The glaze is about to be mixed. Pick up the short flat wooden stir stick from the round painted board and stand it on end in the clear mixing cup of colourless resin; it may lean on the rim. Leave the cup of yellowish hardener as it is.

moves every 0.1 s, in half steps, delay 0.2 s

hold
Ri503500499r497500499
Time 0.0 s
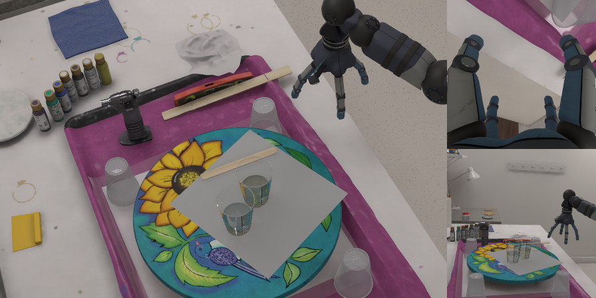C553 R533836548497600502479498598150t500414647i586500647m500586647r414500647e587795511

Ri511500495r489500495
Ri517500491r483500491
Ri520500489r480500489
hold
Ri513500491r487500491
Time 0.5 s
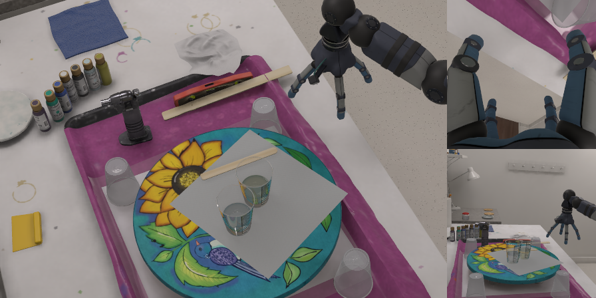C553 R533836548497600502479498598150t500414647i597500641m500586647r403500641e587795511

Ri507500494r493500494
hold
Ri504500496r496500496
R497494492503502504500t500504500m500496500
R489486479506506511500t500507500m500493500
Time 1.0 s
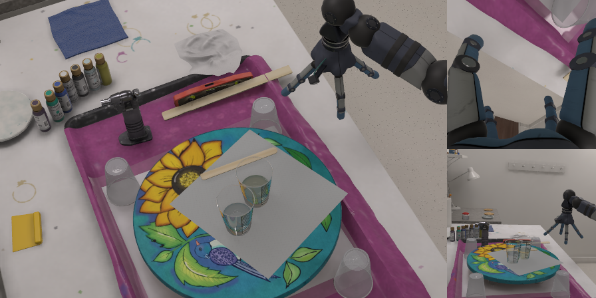C553 R532836548497600502479498598150t500414647i611500632m500586647r389500632e587795511

R483478464509508519500t500510500m500490500
R480468454511512525500t500511500m500490500
R477462451510514529500t500509500m500489500
R479458448508514531500t500507500m500489500
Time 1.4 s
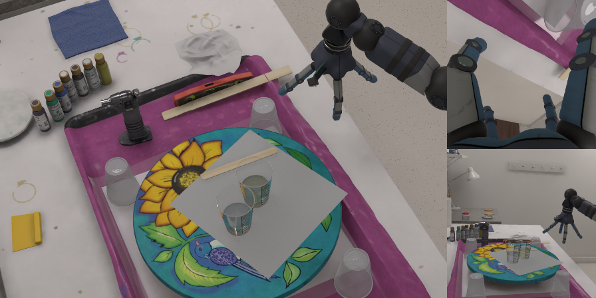C553 R530833544489599506483492598142t500421647i611500633m500579647r389500633e589797507

R479456446506514531500t500505500m500489500
R479454446502512532500t500505500m500489500
R479452450500512534500t500506500m500489500
R482452452498512534500t500507500m500489500
